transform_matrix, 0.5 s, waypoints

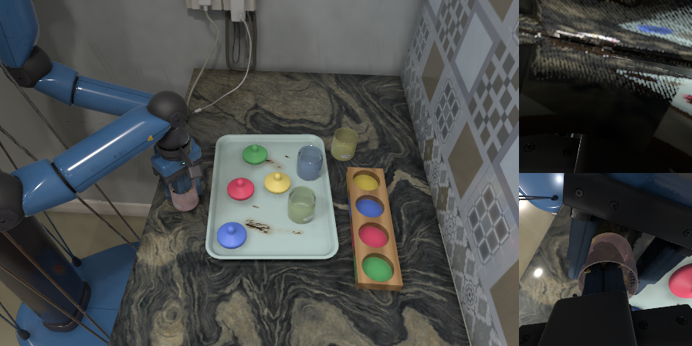R 367 36 40, 0 -8 -100, 66 75 -7, 5. L 368 39 42, 33 -91 -24, 94 34 0, 58. Base. Camera 588 -517 752, -6 66 -75, 100 8 -1
right matrix: -0.754 0.657 -0.004 0.367 0.655 0.751 -0.083 0.036 -0.052 -0.065 -0.997 0.040; gripper: 0.005
left matrix: -0.083 0.940 0.330 0.368 0.223 0.340 -0.914 0.039 -0.971 -0.003 -0.238 0.042; gripper: 0.058
base: 0.000 0.000 0.000

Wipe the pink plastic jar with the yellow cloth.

right matrix: -0.731 0.678 0.077 0.373 0.674 0.735 -0.070 0.036 -0.104 0.000 -0.995 0.035; gripper: 0.001
left matrix: -0.083 0.939 0.332 0.369 0.229 0.343 -0.911 0.041 -0.970 0.001 -0.243 0.041; gripper: 0.048
